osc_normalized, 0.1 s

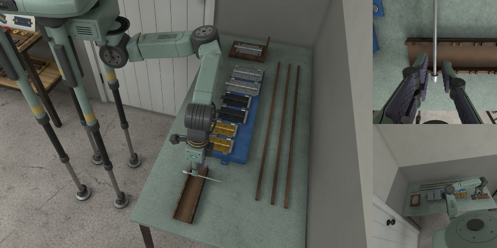R 595 -391 68, -1 0 -100, -15 -99 0, 20. Base. Camera 646 -913 869, -11 66 -75, 99 16 0

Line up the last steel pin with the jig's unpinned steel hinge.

[0.002, -0.001, -0.019, 0.000, 0.000, 0.000, 0.67, 0.000, 0.000, 0.000]
